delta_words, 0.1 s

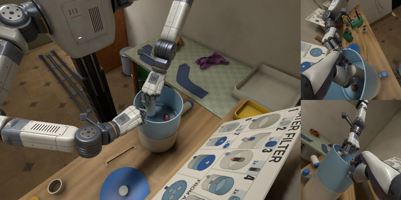R -50 514 350, 41 82 39, 60 -57 56, 1, tips 14 38 124, 24 53 125, 5 53 125, -10 43 56, -22 42 51. L -13 521 453, 0 100 0, 49 0 87, 26, tips 15 -18 124, 14 -73 125, 7 -45 63, -10 -43 56, -22 -41 51. Base. Camera 781, -2 75 66, 100 2 0

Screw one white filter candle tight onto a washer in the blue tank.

R right 1 away 1 tipaway 0 close 1t500518493i497491496m500491495r500499500l501500500 L right 2 down 1 cw 7 close 15t501482496i503517496m500500501r500499500l501500500 B500500500
